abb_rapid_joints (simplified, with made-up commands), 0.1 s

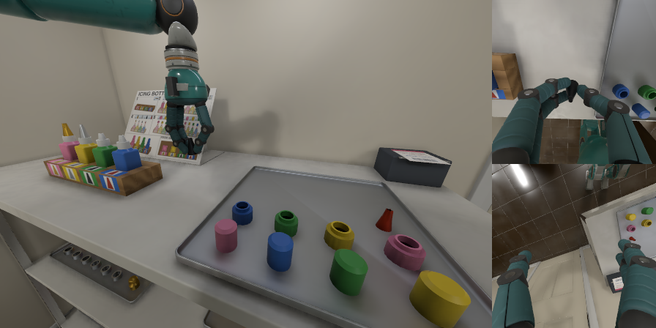R joints -15 141 45 87 -44 96 117, 398 -317 367, 0 0 -100, 0 100 0, 126, tips 0 -75 146, 12 74 147, -12 74 147. L joints 65 95 -51 117 -81 85 -32, 383 374 120, 1 -1 -100, 31 -95 1, 8, tips 0 12 146, 12 -13 146, -12 -13 147. Torso joints 474. Base. Head 39 20. Camera 180 59 206, 73 59 -34, 63 -78 0
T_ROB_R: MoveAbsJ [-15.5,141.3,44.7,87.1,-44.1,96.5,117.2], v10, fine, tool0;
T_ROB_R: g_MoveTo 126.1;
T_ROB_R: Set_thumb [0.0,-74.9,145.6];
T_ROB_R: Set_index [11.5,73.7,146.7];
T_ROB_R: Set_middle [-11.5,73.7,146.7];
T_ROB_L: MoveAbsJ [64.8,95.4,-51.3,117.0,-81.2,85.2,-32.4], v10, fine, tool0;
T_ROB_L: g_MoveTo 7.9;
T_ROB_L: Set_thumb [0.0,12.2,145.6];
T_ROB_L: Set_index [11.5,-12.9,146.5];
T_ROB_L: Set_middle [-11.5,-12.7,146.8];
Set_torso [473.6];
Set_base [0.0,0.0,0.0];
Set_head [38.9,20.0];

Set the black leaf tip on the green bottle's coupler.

T_ROB_R: Set_index [11.5,73.6,146.8];
T_ROB_R: Set_middle [-11.5,73.6,146.8];
T_ROB_L: MoveAbsJ [61.1,104.4,-50.4,115.8,-76.6,82.3,-41.7], v400, fine, tool0;
T_ROB_L: g_MoveTo 0.0;
T_ROB_L: Set_thumb [0.0,3.5,142.2];
T_ROB_L: Set_index [11.5,-6.3,144.1];
T_ROB_L: Set_middle [-11.5,-5.9,144.1];
Set_base [-0.1,0.1,0.0];
